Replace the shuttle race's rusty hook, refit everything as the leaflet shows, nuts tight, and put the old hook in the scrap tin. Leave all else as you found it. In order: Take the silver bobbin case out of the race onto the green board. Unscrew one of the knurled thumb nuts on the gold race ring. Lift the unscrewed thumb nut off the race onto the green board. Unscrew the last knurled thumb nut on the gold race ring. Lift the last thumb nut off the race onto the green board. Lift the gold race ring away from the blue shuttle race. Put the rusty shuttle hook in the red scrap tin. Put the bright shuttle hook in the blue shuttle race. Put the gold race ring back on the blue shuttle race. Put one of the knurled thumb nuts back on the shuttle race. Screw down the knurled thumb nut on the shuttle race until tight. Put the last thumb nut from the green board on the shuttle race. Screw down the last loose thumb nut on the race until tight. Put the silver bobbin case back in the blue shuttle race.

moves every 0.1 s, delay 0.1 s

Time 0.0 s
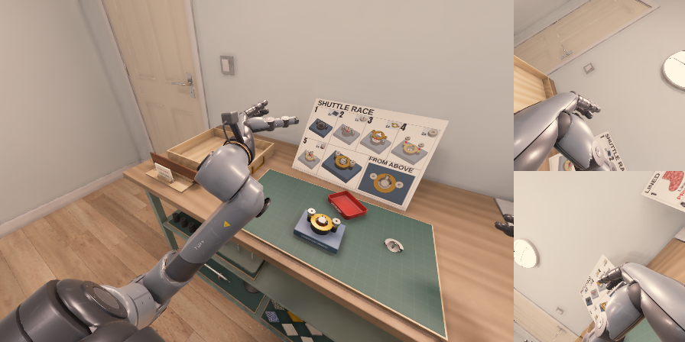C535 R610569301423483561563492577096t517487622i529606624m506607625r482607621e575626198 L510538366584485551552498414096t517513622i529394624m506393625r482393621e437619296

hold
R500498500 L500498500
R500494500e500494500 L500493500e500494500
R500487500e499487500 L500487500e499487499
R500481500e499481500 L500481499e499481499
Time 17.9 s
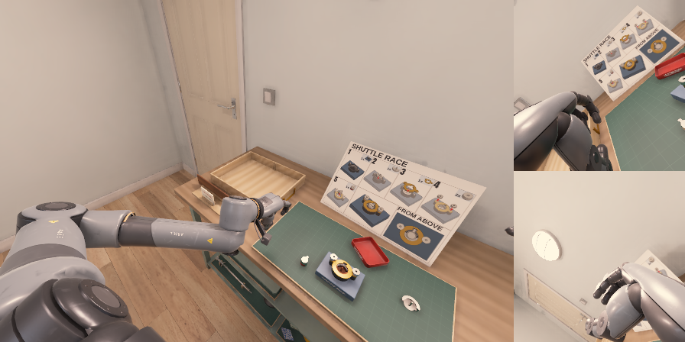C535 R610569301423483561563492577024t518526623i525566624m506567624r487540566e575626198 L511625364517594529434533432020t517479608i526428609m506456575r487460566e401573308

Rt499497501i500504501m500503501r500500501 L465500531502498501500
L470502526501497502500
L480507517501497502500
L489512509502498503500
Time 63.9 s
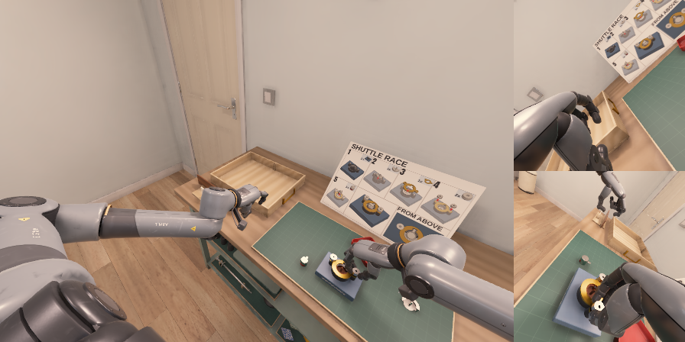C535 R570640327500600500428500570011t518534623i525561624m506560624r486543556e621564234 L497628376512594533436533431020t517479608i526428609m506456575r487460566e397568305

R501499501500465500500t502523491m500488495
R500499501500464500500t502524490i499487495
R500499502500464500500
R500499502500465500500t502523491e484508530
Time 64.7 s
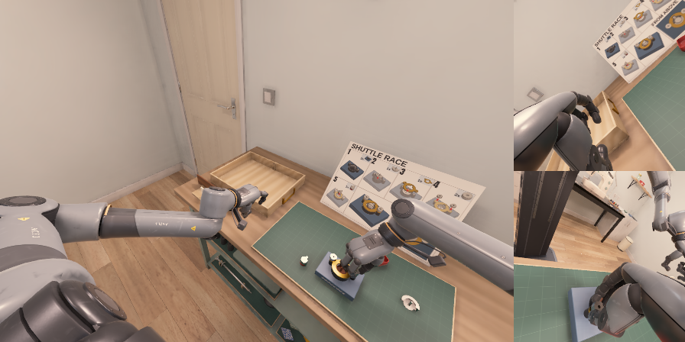C535 R570639327499600501404500472011t518533623i525561624m506560624r486543556e608570255 L497628376512594533436533431020t517479608i526428609m506456575r487460566e397568305

R499499502500465499500
R499499502499464499500
R499499502499467499500t500515495i499492497m500493497
R499499501500478499500t500505499i500497499m500498499
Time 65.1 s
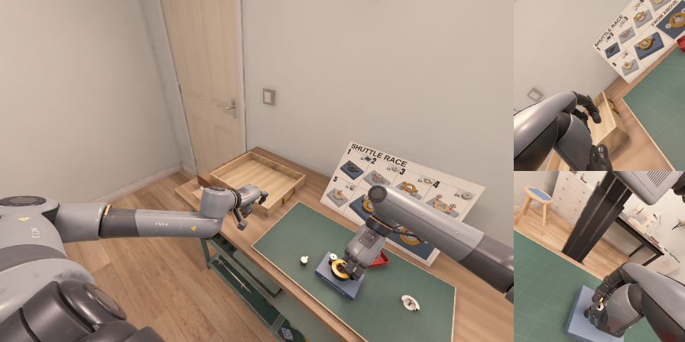C535 R570640327499600500430500428011t518533623i525561624m506560624r486543556e599570265 L497628376512594533436533431020t517479608i526428609m506456575r487460566e397568305

Rt500499500i500501500m500501500
R499499500500501499500t500499500i500501500m500501500
R499500500500508499500t500498500i500501500m500502500e504497498
R500500500500519499500t499498500i500502500m500502500
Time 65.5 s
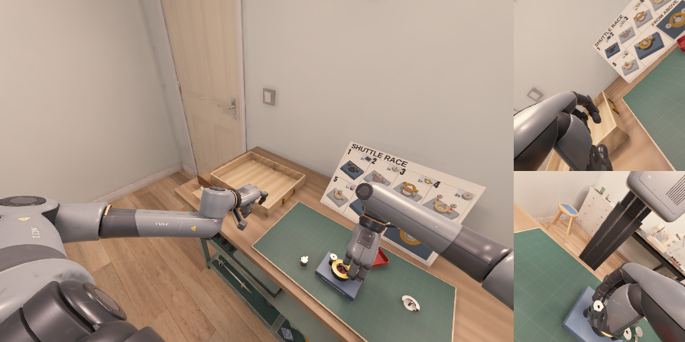C535 R570639327499600501438500422015t518531623i525563624m506562624r486543556e598570265 L497628376512594533436533431020t517479608i526428609m506456575r487460566e397568305

R501500500499529500500t499494500i501505500m500506500r500499502
R501500499499534500500t499493500i501507500m500507500r500499505
R501500498500535500500r500497506 L501499500
R501500498501535500500i500502500r500498506e524497471
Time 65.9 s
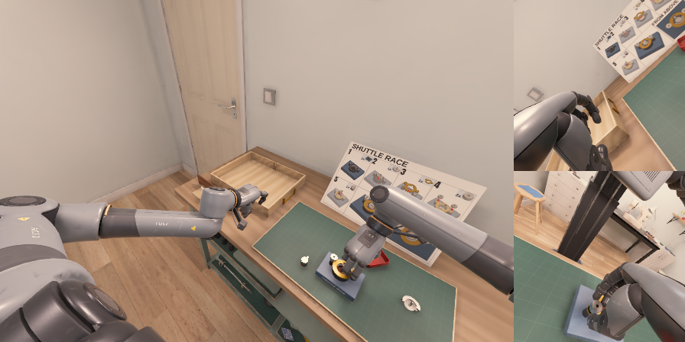C535 R570639327501600500408501460029t517524623i526570625m506569624r487541561e607570256 L497628376512594533436533431020t517479608i526428609m506456575r487460566e397568305

R501500498500535501500r500499505
R501500498500534501500r500500504 L500500500
R500500499500534501500
R500500499500534500500e516490472
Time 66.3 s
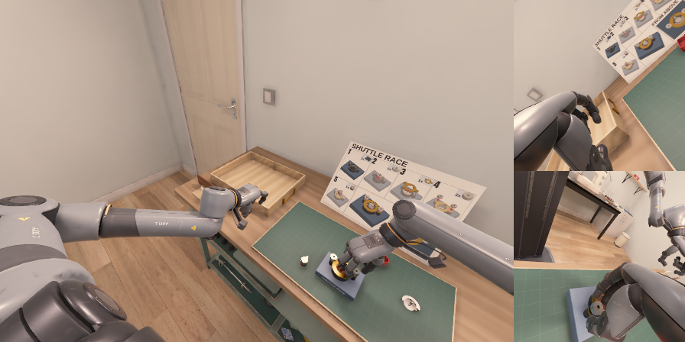C535 R570639327500600500401500511030t517523623i526570625m506569624r487540566e615569244 L497628376512594533436533431020t517479608i526428609m506456575r487460566e397568305

R500500499500534500500
R500500500501534500500 L499500499
R500501499501534500500
R500500499500534500500
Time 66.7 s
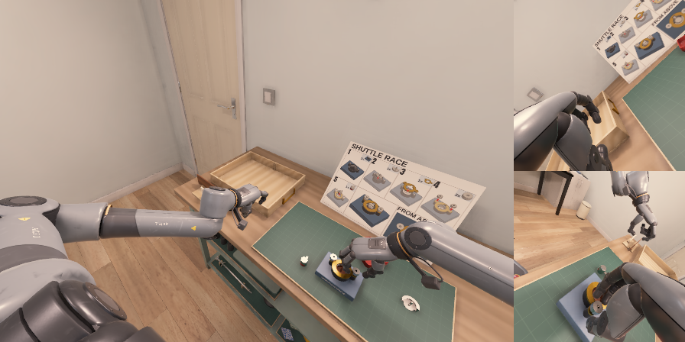C535 R570639327500600500415500553030t517523623i526570625m506569624r487540566e620564235 L497628376512594533436533431020t517479608i526428609m506456575r487460566e397568305

R499500499500533500500
R498500499500533500500
R497501498500533500500
R499501499500534500500
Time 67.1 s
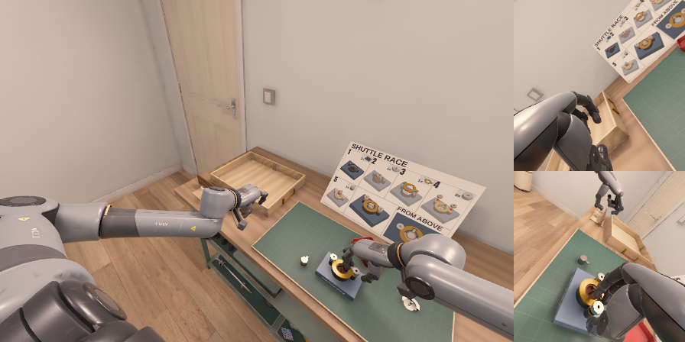C535 R570639327500600499456501590030t517523623i526570625m506569624r487540566e622565229 L497628376512594533436533431020t517479608i526428609m506456575r487460566e397568305

R500501500501535499500
R500501500501535499500
R499501501500534499500e493523504
R500500501500534499500
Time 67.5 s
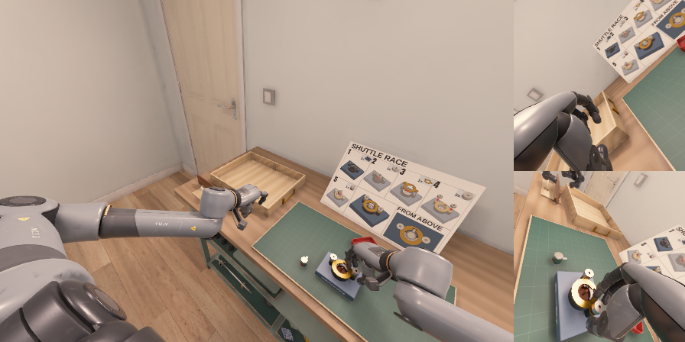C535 R570639327499600500507500600030t517523623i526570625m506569624r487540566e620576227 L497628376512594533436533431020t517479608i526428609m506456575r487460566e397568305

R500500501500534499500
R500501500500535499500
R501501501499535499500e485517522
R501501501499535499500
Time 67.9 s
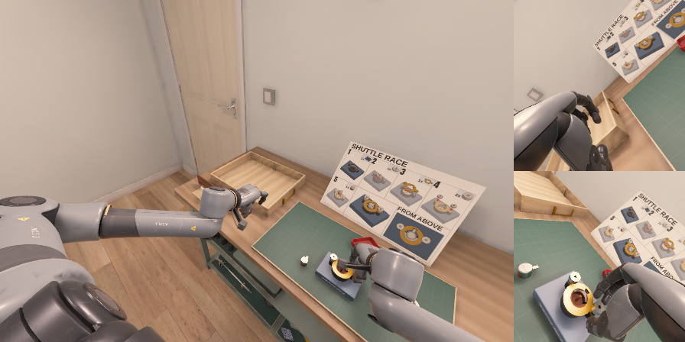C535 R570639327499600501550500587030t517523623i526570625m506569624r487540566e615585234 L497628376512594533436533431020t517479608i526428609m506456575r487460566e397568305

R501500501499532499500t500502500i500498500m500498500
R500501500499521499500t500507500i500496500m500496500
R500500499499509499500t500504500i500496500
R500500499499503499500t500503500i500495500m500496500
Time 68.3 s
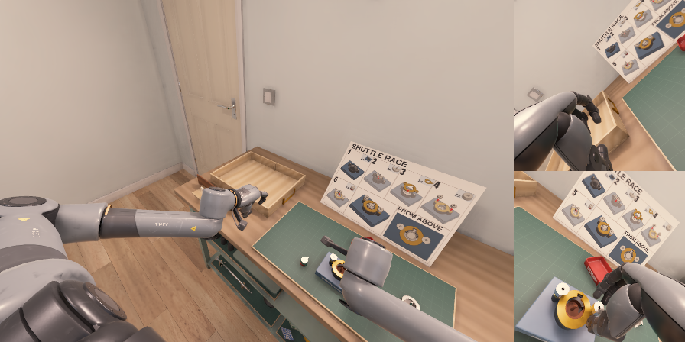C535 R570639327499600501578500563024t517527623i525568625m506567624r487540566e610590239 L497628376512594533436533430020t517479608i526428609m506456575r487460566e397568305

Rt500502500i500495500m500496500
Ri500496500m500496500
Rt500503500i500497500
Rt500503500i500499500
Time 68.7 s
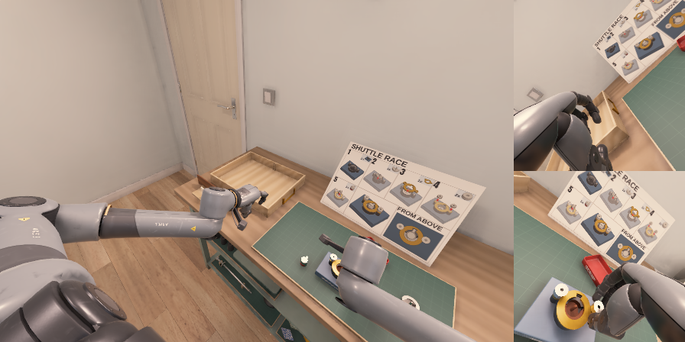C535 R570639327500600500579500561016t517530623i525563625m506562624r487540566e609590240 L497628376512594533436533431020t517479608i526428609m506456575r487460566e397568305

R500500499500492500500t501510497i500494498m500496498r500500499
R500500499500478500500t502521493i499488496m500490496r500500497e514487486
R500500499500468500500t503526489i499485494m500487494
R500500499500465501500t502524490i499486495m500489495r500500497
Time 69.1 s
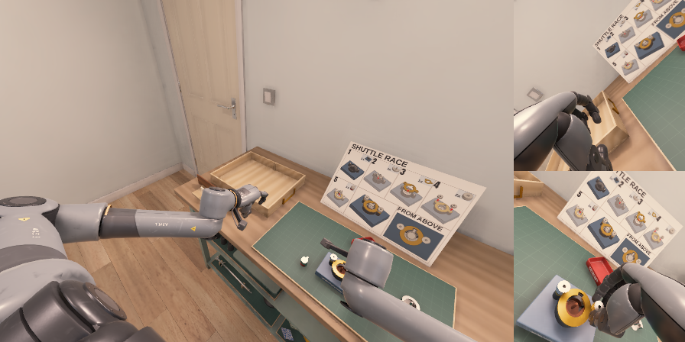C535 R570639327501600500559500580011t518533623i525561624m506560623r487540564e614586236 L497628376512594533436533431020t517479608i526428609m506456575r487460566e397568305

R500500499501465501500i499486495m500489495r500500497
R500499499501465501500t502522492i499487496m500489496e514479481
R500499499500465501500t501519493i499488496m500490496r500500497
R500499499500465501500t501516495i499489497m500492497r500500497
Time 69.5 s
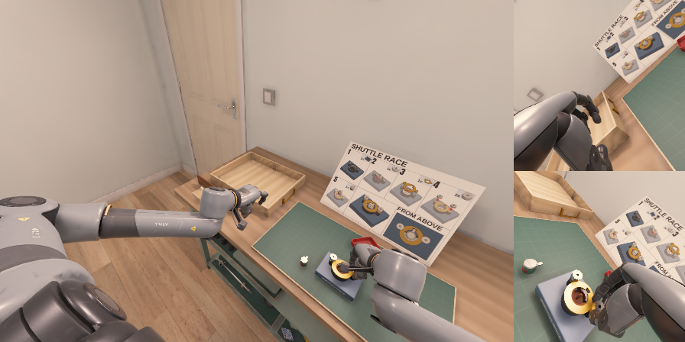C535 R570640327500600500518500598011t518534622i525561624m506560624r487540561e619577228 L497628376512594533436533431020t517479608i526428609m506456575r487460566e397568305

R500499499500465501500t501512496i499492497m500494497
R500499499500465501500t500509497i500494498m500495498r500501498
R500500499500465501500t500506499i500495499m500496499
R501499500501466501500t500505499m500497499r500501499
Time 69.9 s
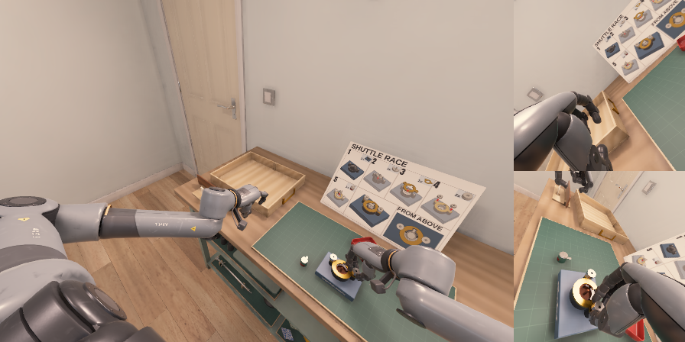C535 R570640327500600500459500591012t517533623i525561625m506561624r487541558e622567228 L497628376512594533436533431020t517479608i526428609m506456575r487460566e397568305

R502499500501466500500t501509497i500494498m500495498r500501499
R502500501500466499500t501508497r500501499
R502500501500466499500t500506498i500495498m500497499r500501499
R501499501500465500500t500507498m500496499
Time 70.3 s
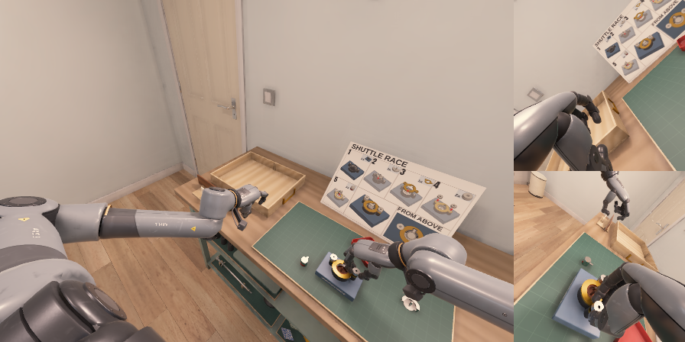C535 R570640327501600501420500560012t518532623i525561624m506560624r487542557e621561236 L497628376512594533436533431020t517479608i526428609m506456575r487460566e397568305

R501499501499464500500t500513496i499492498m500494498
R501500501499464500500t500515495i499491497m500493497
R500500501500465500500t500515495i499490497m500493497
R500500501500465500500t501514496i499491497e484507528
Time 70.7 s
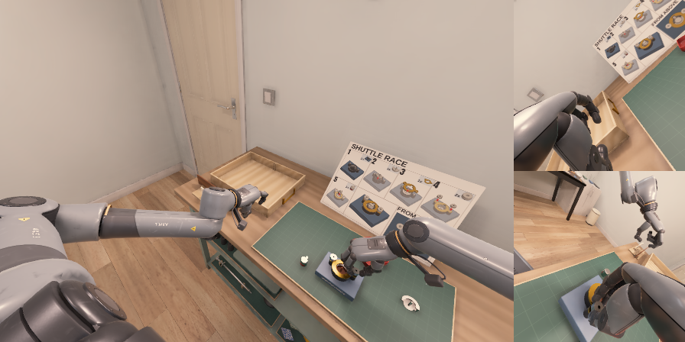C535 R570640327500600501402499518011t517533623i525560625m506560624r486542557e616567245 L497628376512594533436533431020t517479608i526428609m506456575r487460566e397568305

R500500501499464499500t501513496i499492497
R500500501499464499500i499493498m500494498 L500500501
R500499501499465499500t501512497m500495498
R500500501500465499500t500511497i500494498r500501500e477500528
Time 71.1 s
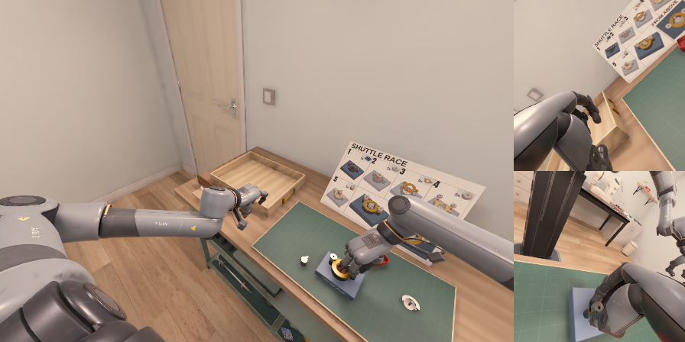C535 R570639327499600501408499460012t517533623i525561625m506560624r486542557e607568256 L497628376512594533436533430020t517479608i526428609m506456575r487460566e397568305

R500500501500464499500t500509498
R500499501499464499500t500508498i500494498m500496498
R499498501499472499500t500507498i500495498
R499496501t500507498i500495499m500497499
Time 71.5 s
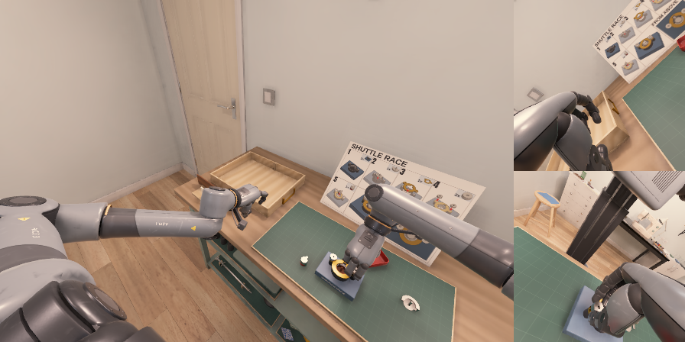C535 R570639327499600500435499424012t517532623i525561625m506560624r486543557e598568266 L497628376512594533436533431020t517479608i526428609m506456575r487460566e397568305

R500495501500496499500t500506498
Rt500507498
Rt500506498
Rt500506499i500496499
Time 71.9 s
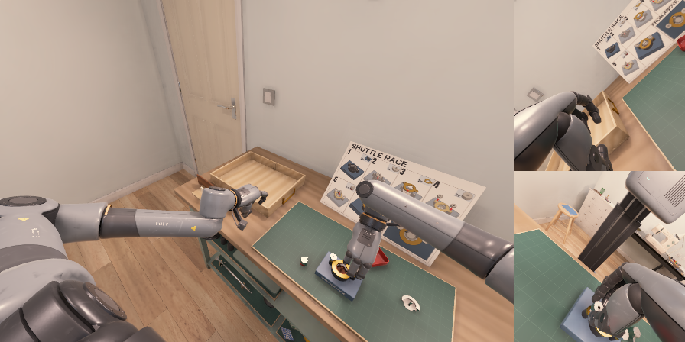C535 R570638328499600501440500420012t517532623i525561625m506561624r486543557e598568266 L497628376512594533436533431020t517479608i526428609m506456575r487460566e397568305

Rt500505499
Ri500497499m500497499r500499500
Rt500504499m500498499r500499501
R501500498i500498499r500499502 L501500500
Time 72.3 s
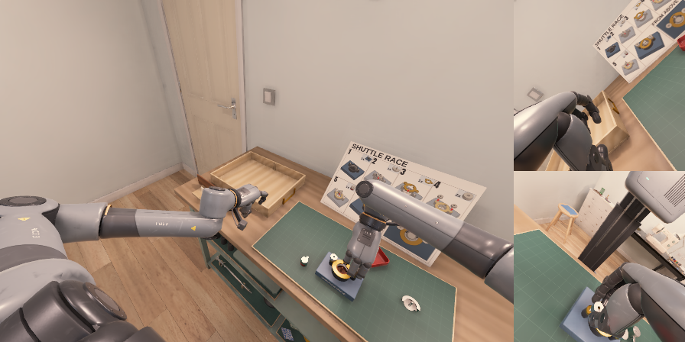C535 R570638328499600500440500420013t517531623i525560625m506560624r486543557e598568266 L497628376512594533436533431020t517479608i526428609m506456575r487460566e397568305

Rt500503499m500499499r500499502 L501500500
Rr500499502
Rt500506499i500497499m500497499
R500500500t501509498i500496499m500496499 L499499500
